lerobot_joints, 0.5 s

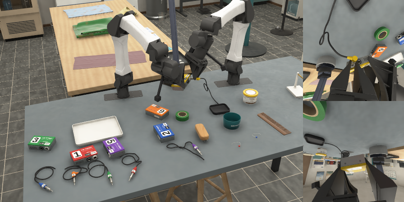R joints 36 -1 117 63 37 -104, 219 -47 105, -46 65 -60, -69 -69 -21, 60. L joints 57 -10 112 60 71 -80, 209 44 135, -11 -42 -90, 65 -72 26, 11. Camera 1529 -363 831, -85 12 -51, 17 99 -4
{"right_j1.pos": 36.4, "right_j2.pos": -0.7, "right_j3.pos": 116.7, "right_j4.pos": 62.7, "right_j5.pos": 37.2, "right_j6.pos": -103.7, "right_grip.pos": 80, "left_j1.pos": 57.2, "left_j2.pos": -10.2, "left_j3.pos": 111.8, "left_j4.pos": 60.3, "left_j5.pos": 71.4, "left_j6.pos": -80.3, "left_grip.pos": 15}

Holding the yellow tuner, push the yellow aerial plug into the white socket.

{"right_j1.pos": 36.4, "right_j2.pos": -0.9, "right_j3.pos": 117.1, "right_j4.pos": 62.4, "right_j5.pos": 36.5, "right_j6.pos": -103.4, "right_grip.pos": 66, "left_j1.pos": 58.4, "left_j2.pos": -9.9, "left_j3.pos": 111.7, "left_j4.pos": 60.0, "left_j5.pos": 71.1, "left_j6.pos": -78.9, "left_grip.pos": 2}
